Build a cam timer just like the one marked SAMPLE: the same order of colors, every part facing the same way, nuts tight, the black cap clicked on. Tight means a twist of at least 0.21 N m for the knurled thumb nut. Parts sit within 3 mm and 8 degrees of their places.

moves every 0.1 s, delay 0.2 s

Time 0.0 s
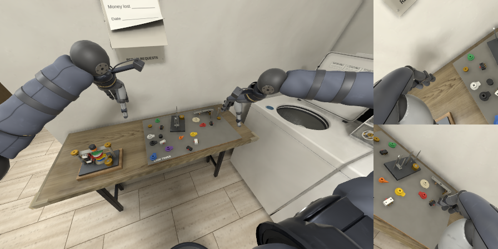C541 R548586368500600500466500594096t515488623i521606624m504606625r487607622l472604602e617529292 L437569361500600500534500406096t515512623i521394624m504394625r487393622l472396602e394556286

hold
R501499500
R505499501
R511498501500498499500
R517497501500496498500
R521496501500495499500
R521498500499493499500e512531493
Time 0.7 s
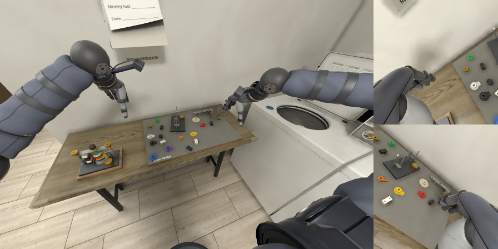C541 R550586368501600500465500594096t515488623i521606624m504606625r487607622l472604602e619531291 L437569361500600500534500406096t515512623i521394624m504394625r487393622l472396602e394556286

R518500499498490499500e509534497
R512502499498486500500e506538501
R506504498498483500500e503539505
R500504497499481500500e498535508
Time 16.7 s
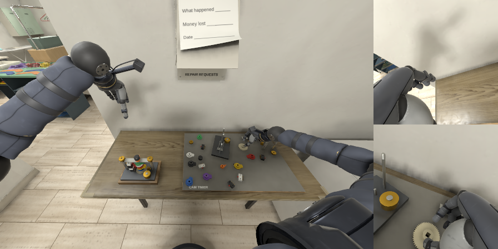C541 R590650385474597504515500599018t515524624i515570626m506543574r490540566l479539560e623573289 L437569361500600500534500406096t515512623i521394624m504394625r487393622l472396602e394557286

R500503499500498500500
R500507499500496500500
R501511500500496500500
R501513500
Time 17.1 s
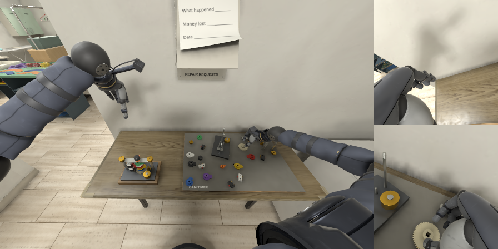C541 R590651385474597503513500599018t515524624i515570626m506543574r490540566l479539560e623573289 L437569361500600500534500406096t515512623i521394624m504394625r487393622l472396602e394557286

R500511499
R500507500
R500503500
hold
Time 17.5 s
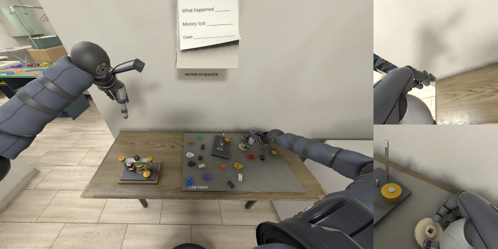C541 R590655385474597502510500599018t515524624i515570626m506543574r490540566l479539560e622577289 L437569361500600500534500406096t515512623i521394624m504394625r487393622l472396602e394557286

hold
Rt500504500i500494500
hold
Rt500504500i500494500
Rt500504500i500494500
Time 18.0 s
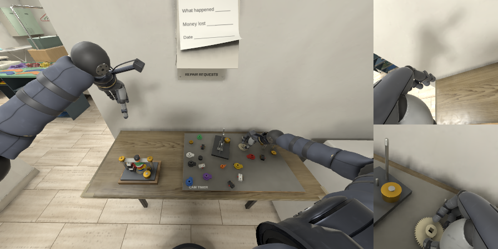C541 R590656385474597502511500599016t515525624i515569626m506543574r490540566l479539560e622578289 L437569361500600500534500406096t515512623i521394624m504394625r487393622l472396602e394557286

Ri500494500
Rt500504500i501493499
Ri500498499
Rt500502500i501496499
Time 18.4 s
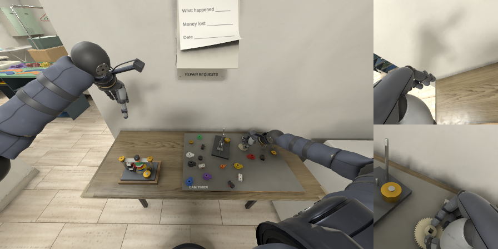C541 R590656385474597502511500599007t515530624i515561626m506543574r490540566l479539560e622578289 L437569361500600500534500406096t515512623i521394624m504394625r487393622l472396602e394557286

Rt500506498i501492498m500500499r500500498l500500499
Rm500500497r500500497l500500497
Rt500506498i501493498r500500497
Rt500505499i501494498m500500497r500500497l501500497
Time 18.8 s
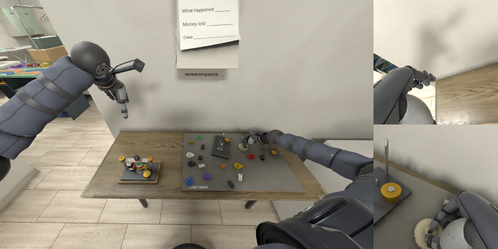C541 R590656385474597503511500599001t516533624i516555625m506543573r490540565l479539559e622578289 L437569361500600500534500406096t515512623i521394624m504394625r487393622l472396602e394557286

R499498499t500506499i501493498m500500497r500500497
R499494499t500507498i501492497m500500497r500500497l501501498
R496485501t500506498i501493497m500500497r500500497l500501498
R489475501500501500500t500503499i500497499m500500497l500501498
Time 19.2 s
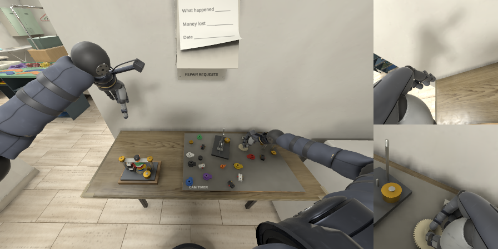C541 R590655385474597502511500599000t515534624i516554625m506544569r490540561l479539555e622578289 L437569361500600500534500406096t515512623i521394624m504394625r487393622l472396602e394557286

R481467501m500500497r500501498
R476463502m500501498l500501499
R473461503500501500500t501505499i501496499
R473460502t501506498i501495498m500501499r499501499l500501499
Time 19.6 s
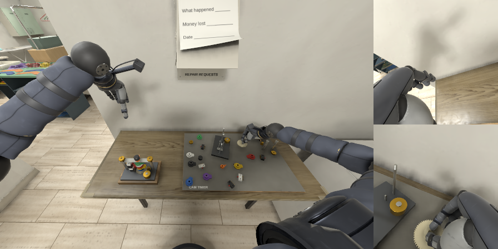C541 R584643385474597503512500599000t515534624i517553625m506544566r490541558l479540553e623571289 L437569361500600500534500406096t515512623i521394624m504394625r487393622l472396602e394557286

R472461502500501500500t501507498i501493497m500500498l500501499
R470463502t501509497i501492496m500500498r500501498
R466470503500501500500t501510497i502490496l500500499
R460480504500501500500t501511497r500501499
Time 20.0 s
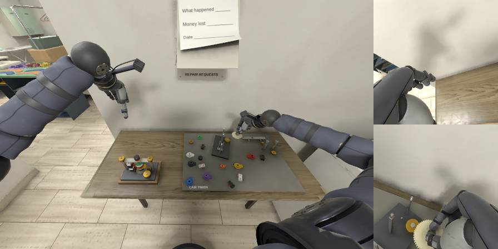C541 R572626387475597503514500599000t515534624i517553624m506545564r490542557l478542552e623569291 L437569361500600500534500406096t515512623i521394624m504394625r487393622l472396602e394557286

R463495504500501500500t501509497i501492497
R474511502500501500500t501507498i501493498
R485516501t501506498i501495498
R495509500t500503499i500498499
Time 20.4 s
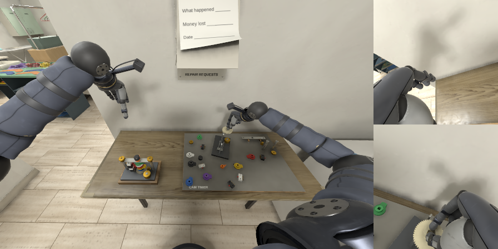C541 R557620388475597504515500599000t515534624i517553624m506545563r490543556l478542551e616583298 L437569361500600500534500406096t515512623i521394624m504394625r487393622l472396602e394557286

Rm500500501r500500501l501500501
Rt501503499
Rm500500502
R500501500500499502500t500501500r500499501l500499501
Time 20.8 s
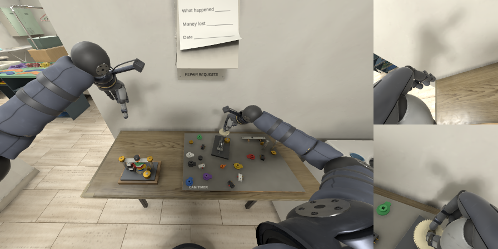C541 R554624388475597504516500599000t515534623i516554625m506545563r490543557l478542552e613587299 L437569361500600500534500406096t515512623i521394624m504394625r487393622l472396602e394557286

R501502502501498504500i500499500m500499502r500499502
R502503502501498503500m500499502l500499502
R502505501t500501500r500500502
R501507500t500502500i500498500m500500502
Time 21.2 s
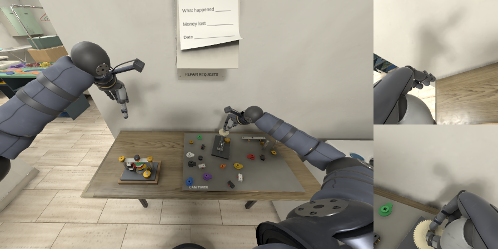C541 R554624389471596504514500599000t515534624i517553625m506544566r490542559l478541553e614586298 L437569361500600500534500406096t515512623i521394624m504394625r487393622l472396602e394557286

R499507500
R499507500t500503501i500498501m500500507r500498506l501499505
R500507500t500503501
R500507499t500504500
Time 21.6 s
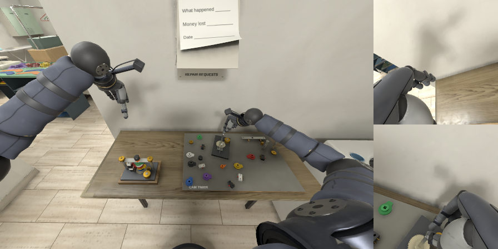C541 R554627389471596504513500599000t515536624i517552625m506544568r490542560l478540555e614587298 L437569361500600500534500406096t515512623i521394624m504394625r487393622l472396602e394557286

R500505499t500505500
Rt500503499i500496499
R500500500t500506498i501493498m500500498r500500498l500500499
Rt500504498i501495498
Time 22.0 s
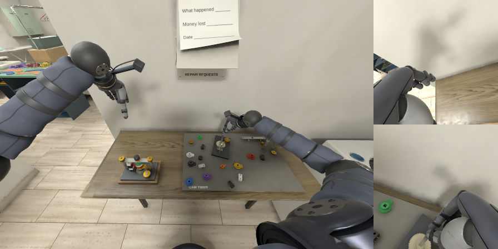C541 R554630389471596504513500599000t515539625i516552626m506544574r490540566l479539559e614588298 L437569361500600500534500406096t515512623i521394624m504394625r487393622l472396602e394557286

Rt500499499i500503500m500500499r500501500
Rt500494500i499510501m500500502l500500501
Rt500492500i498512500r500500502
Rt500493501i499508500
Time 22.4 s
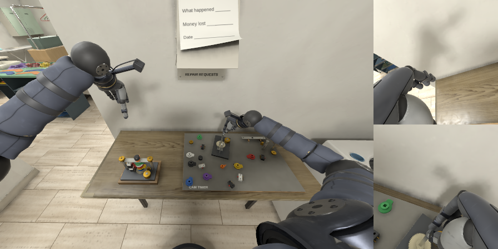C541 R554630389471596504513500599000t515539624i517552625m506544572r490540565l479539558e614588297 L437569361500600500534500406096t515512623i521394624m504394625r487393622l472396602e394557286

hold
Rt500499500
hold
R500497500
R500494500
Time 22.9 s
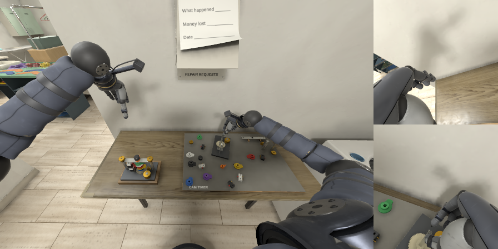C541 R554630389471596504513500599007t515531625i516562625m506544574r490540566l479539559e614588297 L437569361500600500534500406096t515512623i521394624m504394625r487393622l472396602e394557286

R500490500
R500486499
R500488499
R499494500
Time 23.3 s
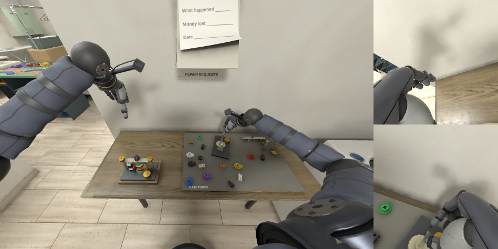C541 R554626389471596504513500599007t515531624i516562625m506544574r490540566l479539559e614587298 L437569361500600500534500406096t515512623i521394624m504394625r487393622l472396602e394557286

hold
R500500500
Ri500501500
R513504500500503498500t500497500i499504500
R533511501500509496500
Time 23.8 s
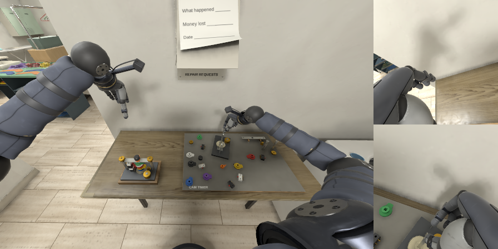C541 R554624389471596504513500599007t515531624i516562625m506544574r490540566l479539559e614586298 L437569361500600500534500406096t515512623i521394624m504394625r487393622l472396602e394557286

R545515501499513495500
R547517501499513494500
R547517502499513494500
R546516502499513494500
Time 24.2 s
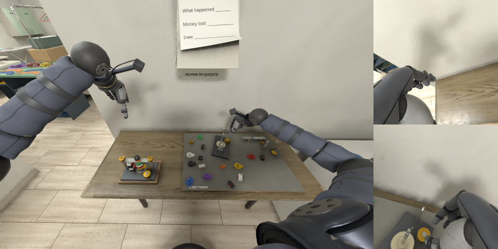C541 R567628389476597506525500597011t515528624i515565625m506544574r490540566l479539559e618582295 L437569361500600500534500406096t515512623i521394624m504394625r487393622l472396602e394557286

R546516501498513494500
R547516501498513494500
R547516502498513494500
R547516502497513494500
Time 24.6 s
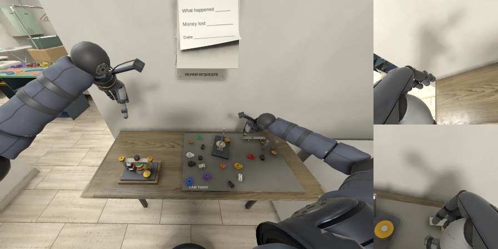C541 R588636390486599508543499590011t515528624i515565625m507544574r490540566l479539559e621578292 L437569361500600500534500406096t515512623i521394624m504394625r487393622l472396602e394557286

R545517502497513494500
R544516502497513494500
R538513502497511495500
R529510501498508496500
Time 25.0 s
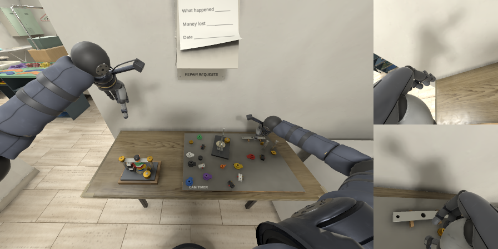C541 R609643391496600506560498580011t515528624i515565625m507544574r490540566l479539559e620580292 L437569361500600500534500406096t515512623i521394624m504394625r487393622l472396602e394557286

R518506500499506497500
hold
hold
hold
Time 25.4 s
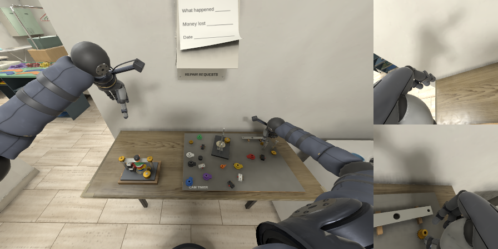C541 R623648391502600502570497571011t515528624i515565625m506544574r490540566l479539559e617585293 L437569361500600500534500406096t515512623i521394624m504394625r487393622l472396602e394557286

hold
R500500500
R500502500
R501509500
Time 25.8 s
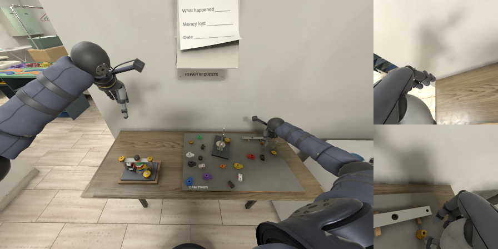C541 R623648391503600502571496571011t515528624i515565625m507544574r490540566l479539559e617585293 L437569361500600500534500406096t515512623i521394624m504394625r487393622l472396602e394557286

R501516500500499501500
R500517500
R500514500
R500510500
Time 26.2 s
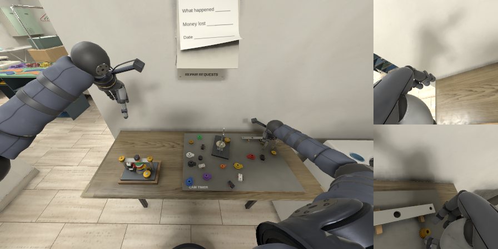C541 R623653391502600502570497571011t515528624i515565625m507544574r490540566l479539559e617587294 L437569361500600500534500406096t515512623i521394624m504394625r487393622l472396602e394557286

R500506499
R500503499
hold
R500500500
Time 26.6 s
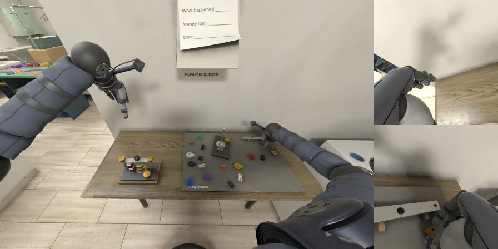C541 R623657391502600502570497571011t515528624i515565625m506544574r490540566l479539559e615590294 L437569361500600500534500406096t515512623i521394624m504394625r487393622l472396602e394557286

hold
Rt500505500i501495500
hold
Rt500505500i500495500
Rt500504500i500495500
Rt500504500i500495500
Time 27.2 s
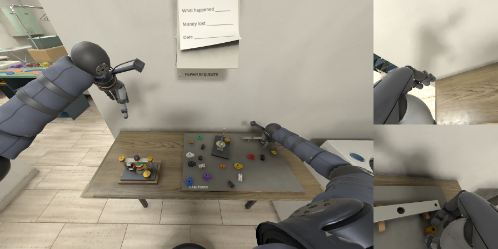C541 R623657391502600502570497571006t515532624i516562626m506544574r490540566l479539559e615590294 L437569361500600500534500406096t515512623i521394624m504394625r487393622l472396602e394557286

Rt500500499i500497500
Rt500504498i501495498m500500499r500500499
Rt501509497i502491496m500500497r500500497l500500498
Rt501512497i502489496l501500497
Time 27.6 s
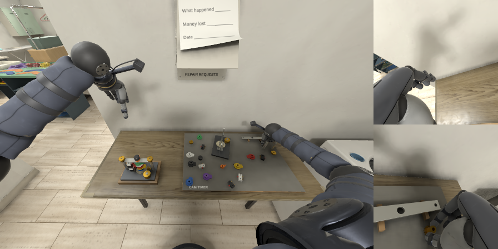C541 R623657391502600502570497571002t515534625i516559626m506544574r490540566l479539559e615590294 L437569361500600500534500406096t515512623i521394624m504394625r487393622l472396602e394557286

R500499500m500500497r500500497
R500497500t502511497i501491497m500500497r500500497l501501498
R500493500m500500497r500500497l500500498
R499489500m500500497r500500497l500500498e504490500
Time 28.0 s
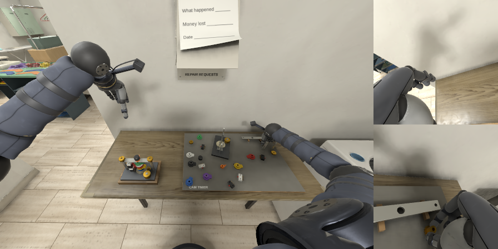C541 R623657391502600502570497571001t514535624i516557625m507544571r490540563l479539557e615590294 L437569361500600500534500406096t515512623i521394624m504394625r487393622l472396602e394557286

R498482500
R494477500500501500500m500500497r500501497l500501498
R479479501500504500500
R464483503500505500500m500500497l500501498
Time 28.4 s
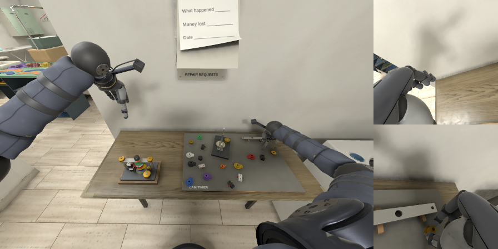C541 R623652391502600503570497571001t515535624i516557625m507544568r490540560l479540554e617586294 L437569361500600500534500406096t515512623i521394624m504394625r487393622l472396602e394557286

R455488504500506500500m500500497r499501499l500501498
R451490505500507500500
R450491505499507500500
R450491504499507500500m500501499r500501499
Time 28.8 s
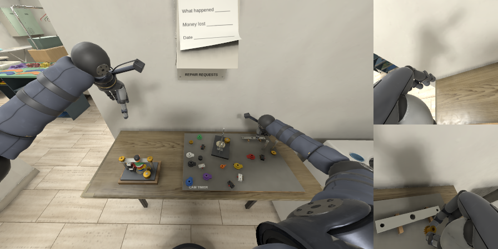C541 R609644392502600503575497566001t515535624i516557625m507544564r490541557l478541552e614589297 L437569361500600500534500406096t515512623i521394624m504394625r487393622l472396602e394557286

R450493504500507500500
R450494504500507500500
R450495504500507500500
R450497504500506500500e465510522
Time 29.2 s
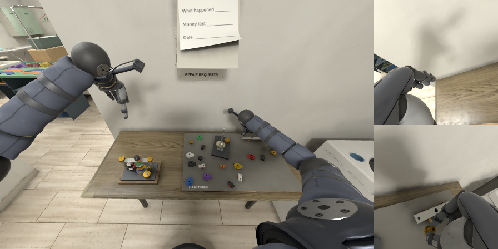C541 R587641394502600502582497557001t515535624i516557625m507545563r490542556l478542551e602598306 L437569361500600500534500406096t515512623i521394624m504394625r487393622l472396602e394557286

R450501504500506500500e463508521
R455505504500506500500e462508518
R471516502500504500500e473508509
R487523500500502500500
